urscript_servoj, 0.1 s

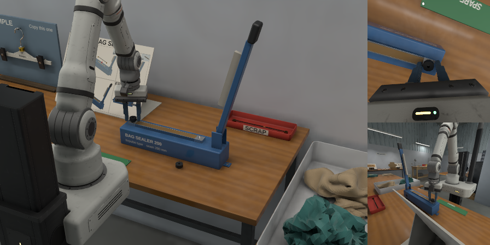R joints -8 26 126 0 28 -14, 471 59 899, -1 0 -100, -37 93 0, 33. Torso joints 521. Base. Camera -928 -828 1803, 78 38 -49, 43 -90 -1
servoj([-0.1430, 0.4622, 2.1980, 0.0003, 0.4920, -0.2374])
rq_move(179)
set_torso([0.521])
set_base([0.000, 0.000, 0.0000])

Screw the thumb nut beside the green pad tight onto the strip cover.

servoj([-0.1464, 0.4628, 2.1943, -0.0099, 0.4990, -0.7589])
set_base([0.000, 0.000, -0.0004])
